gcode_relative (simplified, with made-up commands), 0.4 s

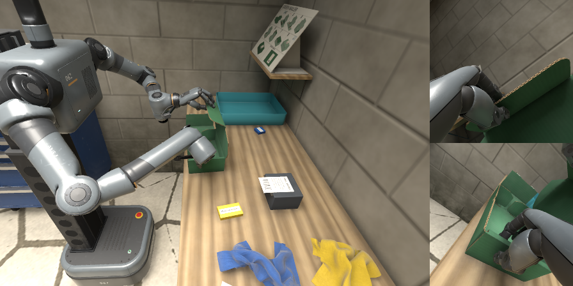R 536 -68 53, 2 16 -99, 3 99 16, 0, tips 15 37 123, 24 55 123, 6 46 62, -14 43 57. L 583 83 248, 85 5 -52, -52 -5 -85, 0, tips 16 -38 123, 24 -51 125, 6 -52 123, -13 -52 121. Base. Camera 532 -744 662, 8 80 -59, 100 -6 5

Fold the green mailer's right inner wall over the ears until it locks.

T2 G91 G1 X-1.7 Y0.0 Z-8.4 A0.5 B-7.8 C-0.2 S0.0
T2 M100 (ring) -0.1 -0.9 1.0
